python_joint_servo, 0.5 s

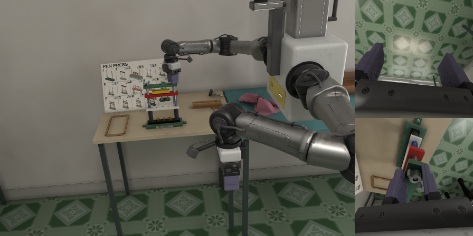R joints 60 69 -53 98 -99 99 -5, 488 -469 1015, 0 0 -100, -49 87 0, 28. L joints 66 90 -62 130 92 -93 41, 341 420 1049, 0 0 -100, 0 -100 0, 94. Torso joints 344. Base. Camera 457 1200 1628, 1 -89 -45, -100 2 -8
right.servo_j([1.041, 1.212, -0.930, 1.716, -1.726, 1.733, -0.081])
right.gripper.move(0.028)
left.servo_j([1.148, 1.563, -1.080, 2.275, 1.612, -1.624, 0.714])
left.gripper.move(0.094)
torso.move(0.344)
base.move(0.000, 0.000, 0.000)

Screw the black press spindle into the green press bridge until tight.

right.servo_j([1.061, 1.305, -0.893, 1.740, -1.668, 1.781, -0.063])
left.servo_j([1.147, 1.565, -1.081, 2.278, 1.613, -1.623, 0.714])
